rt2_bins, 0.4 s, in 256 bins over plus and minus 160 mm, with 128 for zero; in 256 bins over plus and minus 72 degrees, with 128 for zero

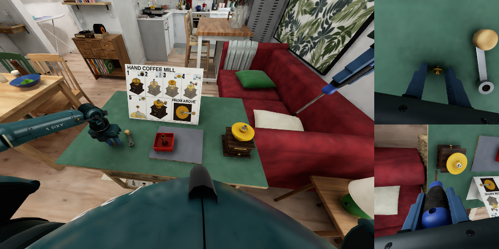R 434 -362 1243, 11 24 -97, -26 94 20, 32. L 424 399 866, 1 -1 -100, 12 -99 1, 31. Base. Head 5 48. Camera 108 7 1395, 67 6 -74, 9 -100 0

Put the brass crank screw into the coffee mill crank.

0 128 128 128 128 128 128 255 121 126 134 131 111 138 184 128 128 128 128 128
